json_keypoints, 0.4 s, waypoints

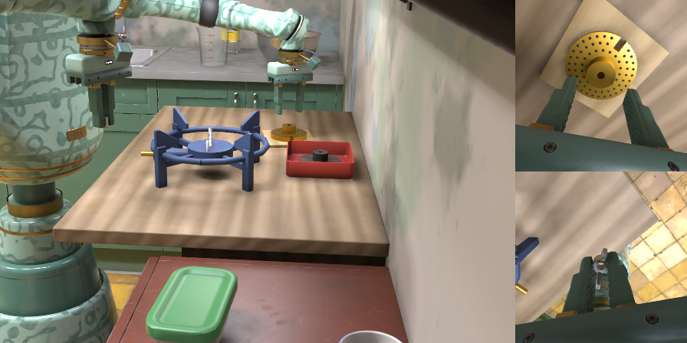R 344 -128 179, 0 0 -100, -11 -99 0, 14. L 437 476 85, -1 1 -100, -56 -83 0, 50. Base. Camera 1098 -969 473, -43 84 -34, 88 47 2
{"right": {"points": [344.1, -129.0, 299.3, 345.9, -111.6, 179.4, 342.1, -145.3, 179.2]}, "left": {"points": [438.2, 474.5, 205.0, 417.6, 446.5, 84.9, 457.0, 504.5, 85.1]}, "base": [0.0, 0.0, 0.000]}

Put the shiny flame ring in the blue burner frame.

{"right": {"points": [344.5, -128.9, 299.2, 345.4, -118.5, 179.3, 343.2, -138.3, 179.2]}, "left": {"points": [440.1, 474.2, 156.5, 419.9, 445.5, 36.6, 459.3, 503.4, 36.5]}, "base": [0.1, 0.0, 0.000]}
